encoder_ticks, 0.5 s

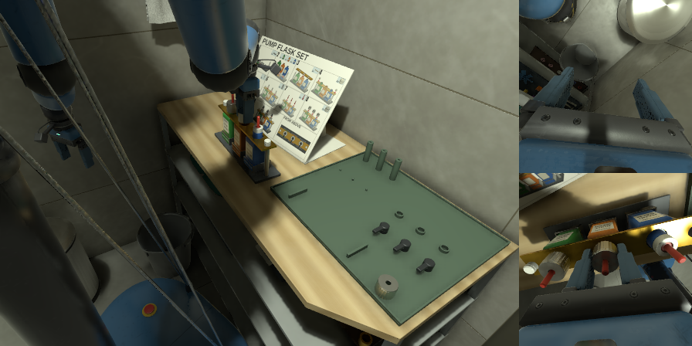R joints -36 28 62 0 -90 -120, 498 94 858, 0 0 -100, -39 -92 0, 38. L joints 78 -3 71 0 -68 -60, 144 510 682, 0 0 -100, -30 95 0, 94. Torso joints 757. Base. Camera -111 -480 1290, 61 51 -61, 66 -75 2
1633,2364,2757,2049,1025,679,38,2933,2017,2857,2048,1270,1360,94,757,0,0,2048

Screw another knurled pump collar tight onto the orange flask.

1632,2363,2757,2045,1024,1379,29,2933,2016,2858,2048,1270,1360,94,757,0,0,2048
